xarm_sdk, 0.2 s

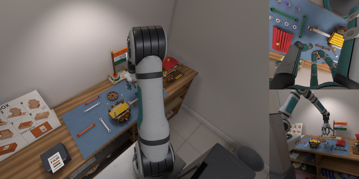R 509 -274 198, 0 0 -100, 53 85 0, 24, tips 0 -20 147, 112 -36 130, 12 16 147, -12 16 147, -111 -36 131. Base. Camera 2 134 888, 51 -43 -74, -65 -76 0
arm.set_servo_cartesian([509.2, -274.2, 198.0, 179.9, 0.0, 147.9])
arm.set_gripper_position(127)
arm.move_thumb(0.0, -19.6, 147.0)
arm.move_index(112.1, -36.4, 129.6)
arm.move_middle(11.6, 16.4, 146.9)
arm.move_ring(-11.8, 15.9, 146.6)
arm.move_little(-111.3, -36.4, 130.6)
base.move(0.0, 0.0, 0.0)

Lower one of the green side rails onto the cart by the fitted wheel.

arm.set_servo_cartesian([534.6, -315.5, 187.4, 180.0, 0.4, 163.3])
arm.set_gripper_position(139)
arm.move_thumb(0.0, -20.6, 147.0)
arm.move_index(111.5, -36.1, 130.0)
arm.move_middle(12.6, 17.3, 146.9)
arm.move_ring(-12.3, 16.9, 146.6)
arm.move_little(-113.3, -37.1, 128.5)
